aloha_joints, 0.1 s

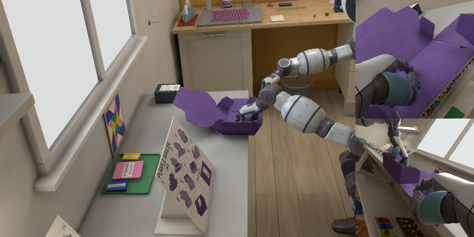R joints -5 39 -2 106 104 -40 -76, 507 -269 808, 37 43 -83, 53 64 56, 0, tips 44 96 118, 40 136 150, 7 50 80. L joints 20 18 -24 113 18 -73 8, 590 68 831, 3 -3 -100, -92 40 -4, 0, tips 45 -96 117, 40 -136 149, 7 -50 80. Torso joints 549. Base. Camera 580 1923 1941, 17 -86 -48, -98 -13 -11
[0.345, 0.316, -0.418, 1.976, 0.306, -1.281, 0.132, 0.00, 0.045, -0.096, 0.117, 0.040, -0.136, 0.149, 0.007, -0.050, 0.080, -0.091, 0.684, -0.028, 1.843, 1.813, -0.703, -1.326, 0.00, 0.044, 0.096, 0.118, 0.040, 0.136, 0.150, 0.007, 0.050, 0.080, 0.549, 0.000, 0.000, 0.000]

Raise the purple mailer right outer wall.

[0.370, 0.308, -0.434, 1.944, 0.300, -1.335, 0.132, 0.00, 0.045, -0.096, 0.118, 0.039, -0.126, 0.153, 0.007, -0.050, 0.080, -0.179, 0.510, 0.065, 1.796, 1.973, -0.717, -1.603, 0.00, 0.044, 0.095, 0.118, 0.040, 0.136, 0.150, 0.007, 0.050, 0.080, 0.548, 0.000, 0.000, 0.000]
